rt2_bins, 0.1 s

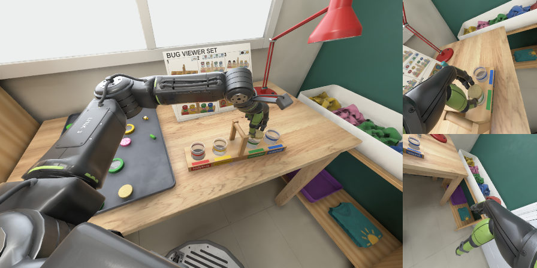R 195 -467 919, 0 0 -100, 99 -14 0, 96, tips 15 -12 123, 21 106 124, 4 106 125, -13 107 122, -28 104 102. L 511 -29 839, -6 -17 -98, -93 37 0, 31, tips 14 -21 124, 24 -69 126, 6 -66 125, -10 -43 56, -22 -42 51. Base. Head 20 45. Camera 97 26 1192, 67 24 -71, 34 -94 0

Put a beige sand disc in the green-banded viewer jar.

0 128 128 128 128 128 128 0 128 128 128 128 128 128 128 128 128 128 128 128 128 128 128 128 130 128 128 128 128 211 128 128 128 128 128 128 128 128 128 128 128 128 128 128 128 128 128 128 128 128
